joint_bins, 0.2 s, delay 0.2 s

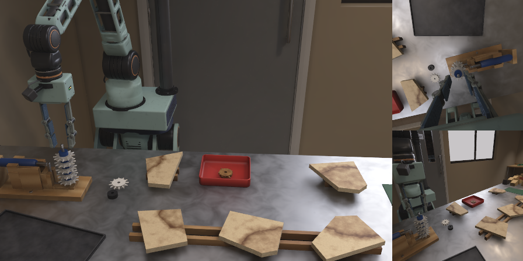R joints 6 13 1 102 0 64 -8, 476 -42 172, 1 0 -100, 5 -100 0, 39. Torso joints 301. Camera 1420 468 743, -87 -13 -48, -14 99 -2

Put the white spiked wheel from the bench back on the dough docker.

115 121 135 139 127 123 148 138 128
